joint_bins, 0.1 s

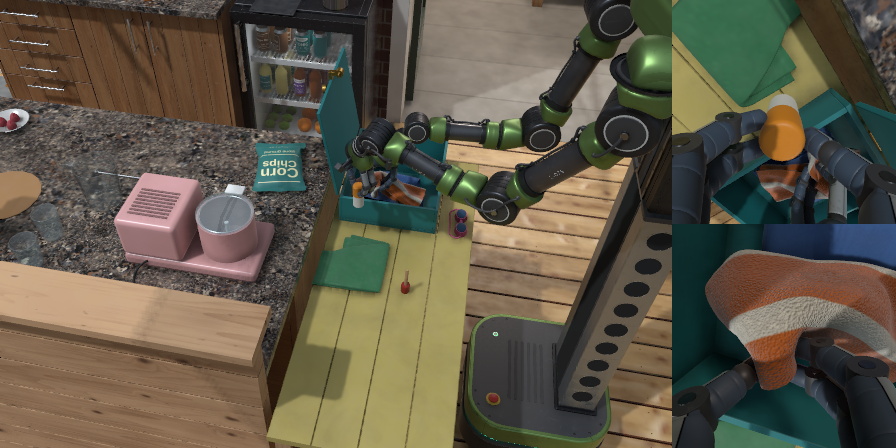R joints -5 8 85 12 -46 160, 613 -157 102, 14 0 -99, -93 -34 -13, 6, tips 0 -16 145, 12 9 146, -12 5 147. L joints -20 28 77 16 -67 156, 654 -12 214, 0 0 -100, 74 -67 0, 24, tips 0 21 145, 12 -21 147, -12 -19 146. Torso joints 760. Base. Camera 441 1347 1472, 14 -68 -72, -98 -20 -1

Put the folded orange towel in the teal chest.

127 125 129 128 136 127 1 128 128 128 128 128 128 128 128 128 128 128 128 128 128 128 19 128 128 128 128 128 128 128 128 128 128 128 128 128
